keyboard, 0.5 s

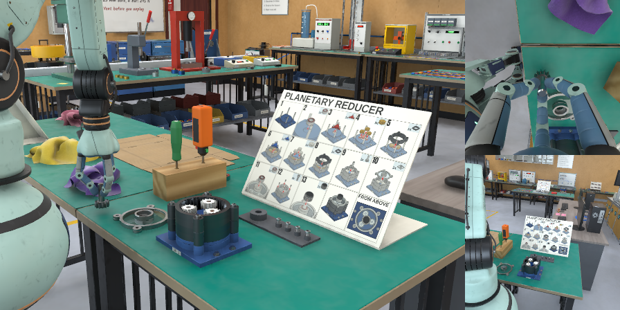R -310 395 1091, 0 100 0, 98 0 18, 9, tips 0 -13 146, 11 6 146, -10 6 146. Base. Camera 452, 0 27 96, 100 0 0

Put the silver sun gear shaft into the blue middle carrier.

> d69 r67 s46 e2 thumb 0 7 -5 index -7 -4 -7 middle 7 -3 -7
